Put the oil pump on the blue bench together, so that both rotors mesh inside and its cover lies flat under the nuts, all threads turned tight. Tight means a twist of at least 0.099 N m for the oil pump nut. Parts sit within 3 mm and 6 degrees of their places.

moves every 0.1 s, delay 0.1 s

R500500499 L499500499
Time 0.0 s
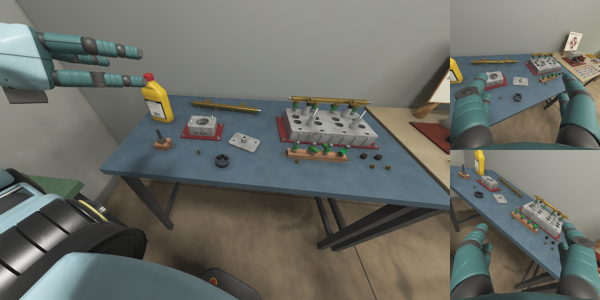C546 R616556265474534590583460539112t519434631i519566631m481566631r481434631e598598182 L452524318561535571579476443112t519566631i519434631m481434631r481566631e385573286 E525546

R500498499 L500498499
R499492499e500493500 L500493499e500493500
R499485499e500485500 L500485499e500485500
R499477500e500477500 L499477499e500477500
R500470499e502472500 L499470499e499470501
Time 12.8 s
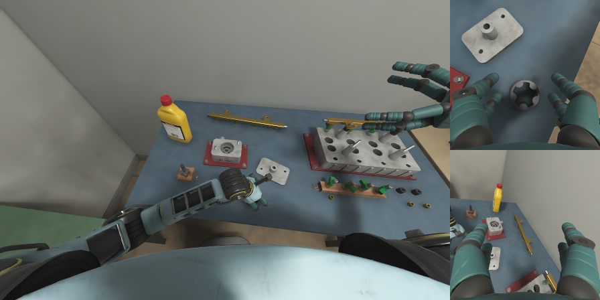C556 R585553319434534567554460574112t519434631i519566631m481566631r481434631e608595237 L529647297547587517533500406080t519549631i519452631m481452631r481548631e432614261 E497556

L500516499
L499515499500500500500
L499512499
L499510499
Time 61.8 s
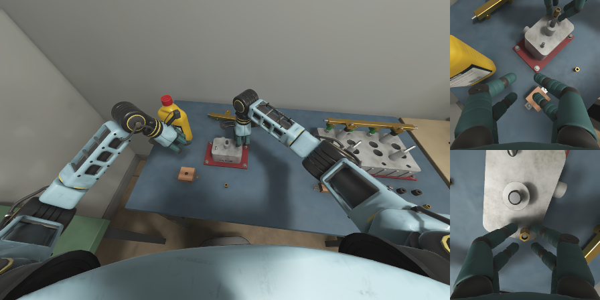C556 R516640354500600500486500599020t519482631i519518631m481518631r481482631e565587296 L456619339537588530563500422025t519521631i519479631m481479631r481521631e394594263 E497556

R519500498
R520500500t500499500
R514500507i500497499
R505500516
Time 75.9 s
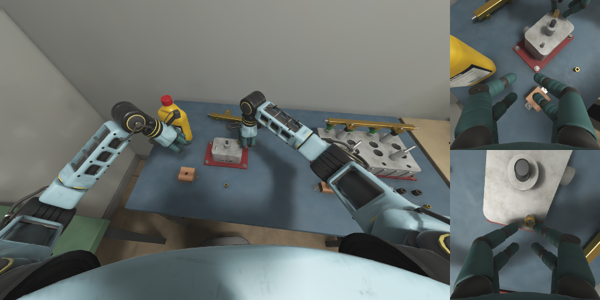C556 R522641355499600500486500599021t518482631i519519631m481518631r481482631e570588294 L456619339537588530563500422025t519521631i519479631m481479631r481521631e393594263 E497556

R488500504
R483500499t500499500
R482500498i500500501
R487500490
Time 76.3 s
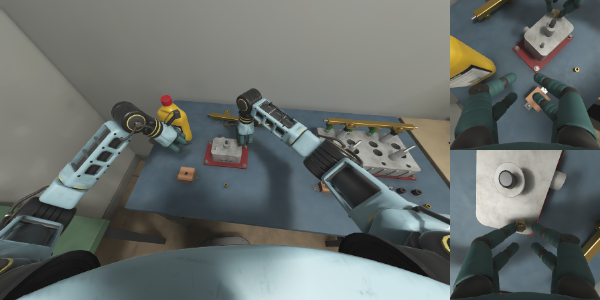C556 R518641358500600500485500599022t518480631i519518631m481518631r481482631e565587297 L456619339537588530563500422025t519521631i519479631m481479631r481521631e393594263 E497556

R495500482t501503500i500501500
R506500485
R514500493t500501500
R519500498
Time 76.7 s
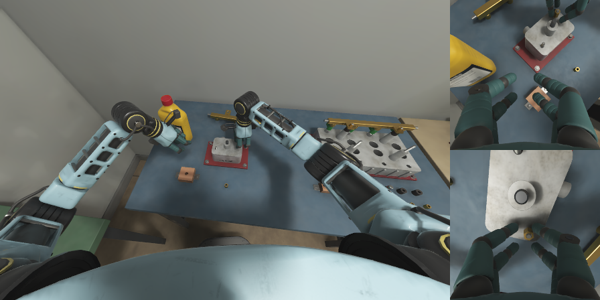C556 R517641354500600500486500599020t519483631i519519631m481518631r481482631e567589295 L456619339537588530563500422025t519521631i519479631m481479631r481521631e394594263 E497556

R520500498
R515500502t500499500i500497500
R507500506i500495499
R496500507i500496500
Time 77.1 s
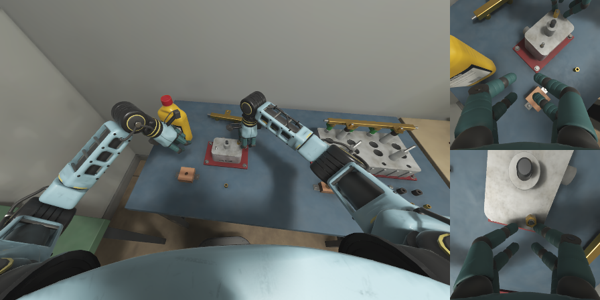C556 R522641354500600500486500599021t519482631i519520631m481518631r481482631e570589294 L456619339537588530563500422025t519521631i519479631m481479631r481521631e393594263 E497556

R488500503i500498500
R489500500i500500501
Ri500501500
Ri500502500
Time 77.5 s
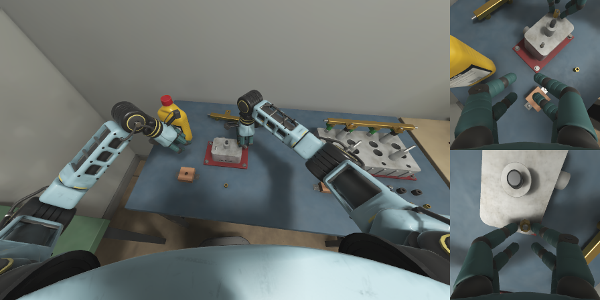C556 R519641356500600500486500599019t519482631i519517631m481518631r481482631e567588295 L456619339537588530563500422025t519521631i519479631m481479631r481521631e393594263 E497556

R500500498
hold
hold
R500500500500494500500
